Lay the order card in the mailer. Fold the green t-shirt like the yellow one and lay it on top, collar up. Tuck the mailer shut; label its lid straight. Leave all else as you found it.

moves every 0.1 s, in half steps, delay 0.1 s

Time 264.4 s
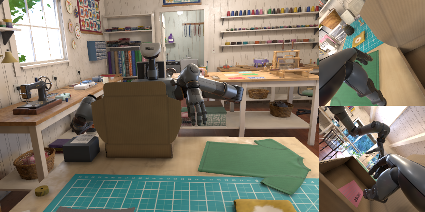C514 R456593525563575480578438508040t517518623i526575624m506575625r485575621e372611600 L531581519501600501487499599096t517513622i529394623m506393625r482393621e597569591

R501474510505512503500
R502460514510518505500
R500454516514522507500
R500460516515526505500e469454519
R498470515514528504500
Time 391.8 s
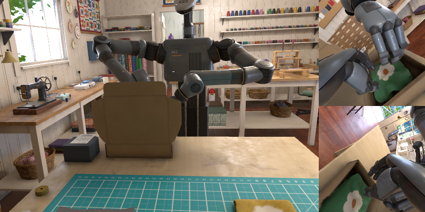C514 R492583537491591458599505490030t517523623i526570625m506570624r485570621e414496607 L497583518478598498595521477030t517476624i526430625m506430625r485430621e613534540

hold
R487494506499506496500t500494500i501506500m500506500r499506500 Lt500506500i500495500m500494500r500495500
R473488515496512493500t500491500i501509500m500509500r499509500 Lt500510500i501490500m500490500r499490500
R460480524494516487500r499508500
R454476530494520481500 L497500503
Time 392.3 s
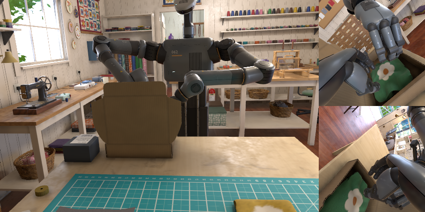C514 R489582538492590458599502486040t517519624i526575625m506575624r485575621e413496612 L497583518478598498595521477039t517481624i526425625m506425625r485425621e613534540

R450476528493522480500 L494508502500500497500e495496497
R452478521493522483500 L491518502502500496500e488498495
R462484512494520484500 L490522504502500496500
R473490505495516488500 L489522502500502494500
R479492503496514490500 L489520502500502494500
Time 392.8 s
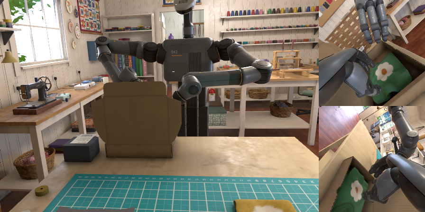C514 R477575544499589454594485468048t517515623i526579625m506579624r485579621e411496636 L495586519481598499596519478050t517486624i527420625m506420625r484420621e611535539

R481494503495512491500 L490520501
R484498503496510493500 L491516502500500497500
R489498502498510494500 L494514502499500496500
R492496499498508494500 L494512502499500496500
R493496498498508494500 L494512502502500496500
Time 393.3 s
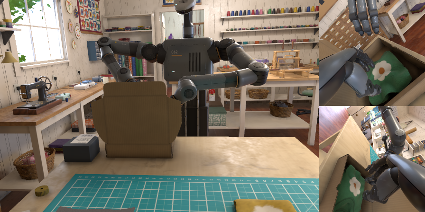C514 R473574545501588452588477459048t517515623i526579625m506579624r485579621e412497645 L492591519485599499596515477050t517486624i527420625m506420625r484420621e606536538

R490496498498508494500 L494512502
R486494499496510493500 L491516502500500497500
R480492499494516487500 L486528505501500492500
R472490498493522483500 L483536507501500489500
R468490496493524483500 L484538506501500492500
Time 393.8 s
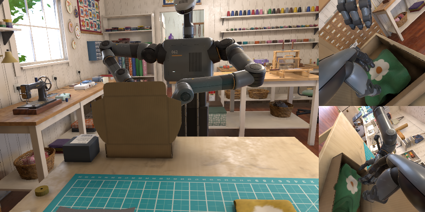C514 R470573545503586449582468452048t517515623i526579625m506579624r485579621e412504652 L490596520489599500597510477050t517486624i527420625m506420625r484420621e602537538

R469490495493524483500 L486538505501500492500
R472488495494524481500 L491540502
R473490497494524481500 L496534501500500497500
R473490497493522483500 L498526501500500497500
R472488495493522483500 L498516501
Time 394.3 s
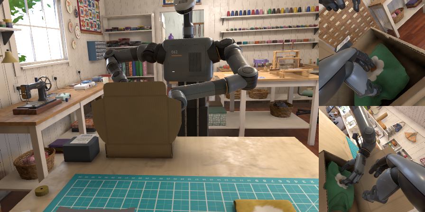C514 R461570543506582443562452438048t517515623i526579625m506579624r485579621e417517666 L487606521496600501597504477050t517486624i527420625m506420625r484420621e595541538

R472490495494524481500 L500508500
R473490497494524481500 L500498500
R475490495491524481500 L503482500
R475490495493524483500 L504462499
R475490495494522481500 L504446499498502501500e514472488
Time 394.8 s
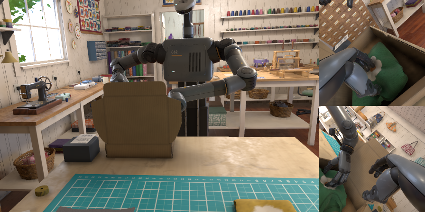C514 R454567542507577437538439430048t517515623i526579625m506579624r485579621e425532675 L487607521497600501597504477050t517486624i527420625m506420625r484420621e595541538

R472490495494522481500 L506436498497504503500
R471490494494522481500 L514434495492506507500
R476492494495518483500 L517446498491506508500
R489494496499510490500 L513472499
R499498498500504497500 L504492499498502501500
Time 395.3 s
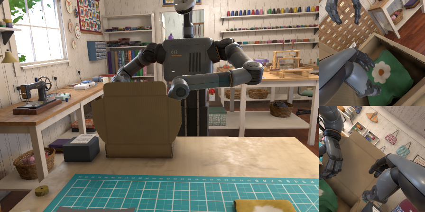C514 R447564540507573432513431428048t517515623i526579625m506579624r485579621e434545678 L490591521492600496596506473050t517486624i527420625m506420625r484420621e601534536

hold
hold
hold
R489496494501506489500 L514484498490506506500
R478494487501510477500 L529470496481512511500
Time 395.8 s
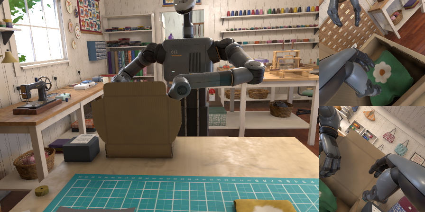C514 R446564540507573432510431428048t517515623i526579625m506579624r485579621e435546678 L490590520492600495596507472050t517486624i527420625m506420625r484420621e602534536

R474494483503512473500 L536468495476514515500
R473494478506510473500e493512480 L534472494478516517500
R473496478508508472500e486504478 L534474494479516516500
R473498478508508472500e480494477 L533474492479516516500
R472500477508508472500 L533474492479516516500
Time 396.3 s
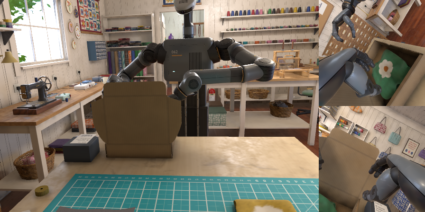C514 R440562535519573434488435425048t517515623i526579625m506579624r485579621e433548674 L498582519477595478590512458050t517486624i527420625m506420625r484420621e615531539

R475498477508506472500 L533474492478516517500
R475498477509506471500 L535478491478514517500
R475498477508506472500 L533478487479514516500
R475500477508508472500 L534480484479516516500
R475500477509508471500 L532482482478516517500
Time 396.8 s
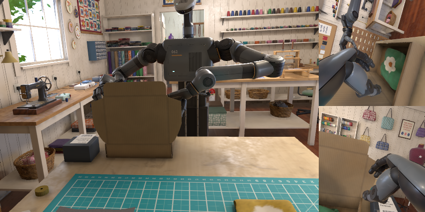C514 R434562529534570438467447422048t517515623i526579625m506579624r485579621e426544667 L507575516459584463581515443050t517486624i527420625m506420625r484420621e628528545

R475498477509506471500 L531482481478516517500
R475500477509506474500 L531484478478516514500
R475500477509506474500 L531486478478514514500
R475500474508506472500 L531486478479514516500
R475502471508506472500 L531484475478516517500
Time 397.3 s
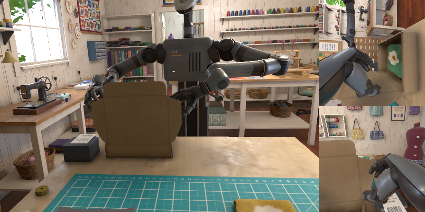C514 R427562523549565441450465421048t517515623i526579625m506579624r485579621e420538660 L515570510442567455569512429050t517486624i527420625m506420625r484420621e636528552

R475504469508506472500 L527486473478516517500e511520519
R474506461509506471500 L523488469476516515500
R476506454509508471500 L518490463476516515500
R485506447509508474500 L504494454479516516500
R498508443509506476500 L491496447481514514500
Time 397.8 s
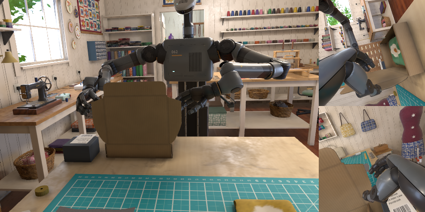C514 R421563513562554442439487422048t517515623i526579625m506579624r485579621e414532649 L521565502426547452557505418050t517486624i527420625m506420625r484420621e639534557

R513506448505504482500 L472496456485510510500
R530504461504502489500 L458498470490506506500
R533502477502502496500 L458498486e466506476
R525500489 L470498497498500501500e480498483
R514498495 L484498500
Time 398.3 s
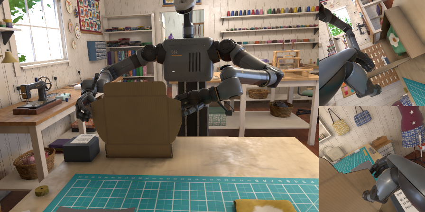C514 R426564501567547443435500424048t517515623i526579625m506579624r485579621e416540638 L513564492418535454549500413050t517486624i527420625m506420625r484420621e628542552

R506498500499500498500
hold
R500500500500500500500
hold
hold
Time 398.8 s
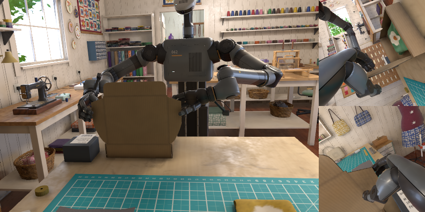C514 R428564500567547443435500424048t517515623i526579625m506579624r485579621e417542637 L511564492418534454549500413050t517486624i527420625m506420625r484420621e627541550

Rt500504500i500497500m500497500r500497500 Lt500496500i500503500m500503500r500503500
Rt500506500i500495500m500495500r500495500 Lt500493500i500505500m500505500r500505500
Rt500506500m500495500 Lm500505500r500505500
Rt500504500i500495500m500495500r500495500 Lt500495500i500505500m500505500r500505500
Rt500504500i500495500m500495500r500495500 Lt500496500i499506500m500505500r500505500
Ri500495500m500495500r500495500 Li499506500m500505500r501506500
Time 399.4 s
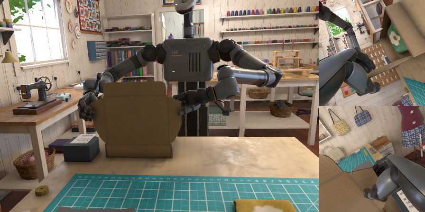C514 R428564500567547443435500424036t517521624i526573625m506573624r485573621e417542637 L512564492418534454549500413036t517479624i526426625m506427625r485426621e627541551

Rt500504500i500495500m500495500r500495500 Lt500496500i499506500m500505500r501506500
Rt500504500i500495500m500495500r500495500 Lt500496500i499506500m500505500r501506500
Rt500504500i500495500m500495500r500495500 Lt500496500i499506500m500505500r501506500
Rt500504500i499495500m500495500r500495500 Lt500496500i499506500m500505500r501506500
Rt500504500i499495500m500495500r500495500 Lt500496500i499506500m500505500r500501499
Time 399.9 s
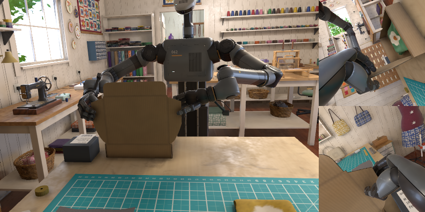C514 R428564500567547443435500424022t517526624i525565625m506565625r486565621e417542637 L512564492418534454549500413022t517474624i525436625m506434625r486435622e627541551

Rt500504500i499495500m500495500r500495500 Lt500496500i499506500m500505500
Rt500505500i499494500m500495500r500495500 Lt500495500i499506500m500505500
Rt500505500i499494500m500495500r500494500 Lt500495500i499507500m500501500r500499500
Rt500499500i499494500m500495500r500500499 Lt500497500i499507500m500499500
Rt500499500i499494500m500495500r500501499 Lt500497499i500502499m500502499
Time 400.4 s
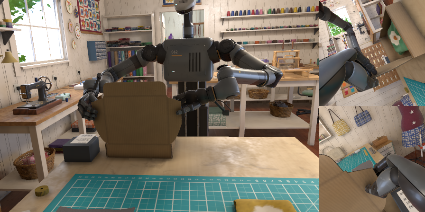C514 R428564500567547443435500424010t517531624i524557625m506557625r486560622e417542637 L512564492418534454549500413010t517468624i524444626m506439625r486435621e627541551

Rm500495500 Lt501494498i500503498m500503499
Rt500505499i500498499m500500499
Rt501510498i500497498m500500499 Lt500493498i500505498m500504499
Rm500500499 Lt500495499
Rm500498499r500499500
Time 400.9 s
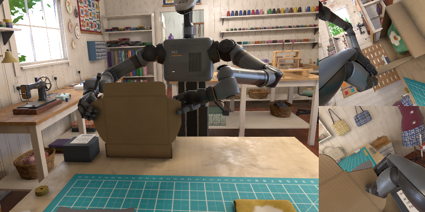C514 R428564500567547443435500424004t517533623i524551624m506555624r486561621e417542637 L511564492418534454549500413006t517465623i524446625m506441625r486435621e627541550

Rm500497499
hold
Rr500498499
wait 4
L501500502
R500500503
L501500502
R500502503 L501500504
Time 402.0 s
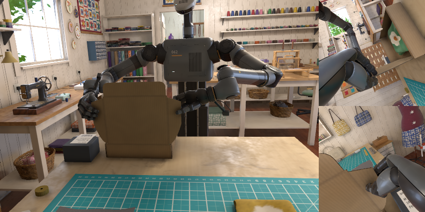C514 R428564500567547443435500424002t517534623i524551624m506554624r486561621e417542637 L512564492418534454549500413005t517465623i524446625m506442624r486435621e627541551

R501502504
R500502506
L501500502
R500502503 L500500503
R498502504 L500500503
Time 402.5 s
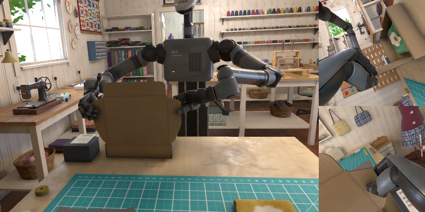C514 R428564501567547443435499424002t517534623i524551624m506554624r486561621e417542638 L512564493418534454549500413005t517465623i524447624m506442624r486435621e627541551

R500502506 L500500503
L500500503
hold
hold
L500500500
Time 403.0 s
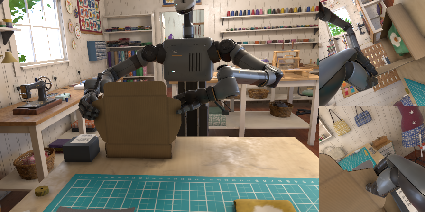C514 R428564502567547443435499424002t517534623i524551624m506554624r486561621e417542639 L512564494418534454549500413005t517466623i524447624m506442624r486435621e628541551

hold
hold
R500502503502504499500t500509498i500498500m500495498r500498499 L500500503500496500500t501492498i500504499m500504499r500501500
R501502504502510499500t500512496i500496499 L498500504500490500500t502489497i500506498m500505498
R504502507500514500500m500494497r500497499 L498500507500486500500
R504502510500518500500t501512496i500496499 L497500508500482500500t502489497m500506498r500501500
